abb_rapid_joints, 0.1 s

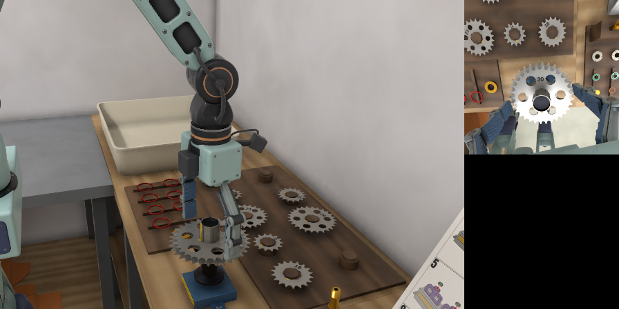R joints 42 25 26 124 -18 35 -15, 399 -131 126, 0 0 -100, 19 -98 0, 131. Torso joints 435. Base. Camera 171 -753 574, 36 84 -41, 93 -38 3
MoveAbsJ [42.2,24.7,25.8,123.9,-18.0,34.9,-14.6], vmax, fine, tool0;
g_MoveTo 130.6;
Set_torso [434.9];
Set_base [0.0,0.0,0.0];

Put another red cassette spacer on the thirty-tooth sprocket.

MoveAbsJ [43.5,22.1,27.2,123.5,-15.9,37.6,-16.3], vmax, fine, tool0;
Set_base [0.0,-0.2,0.0];
